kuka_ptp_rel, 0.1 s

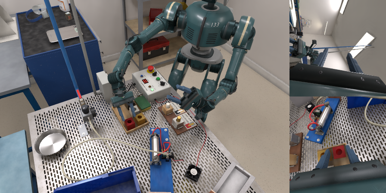R joints 72 25 -62 43 -85 59 -48, 704 -172 82, 40 55 -74, 81 -59 0, 50. L joints 33 3 -15 78 -51 41 -10, 610 19 261, 45 -72 53, -31 43 85, 60. Torso joints 328. Base. Camera 1222 174 892, -61 -30 -73, -45 89 1

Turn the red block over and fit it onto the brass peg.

R: PTP_REL {A1 -0.63, A2 -0.45, A3 0.09, A4 -0.93, A5 0.17, A6 -0.57, A7 -1.00}
R: GRIP(60.0)
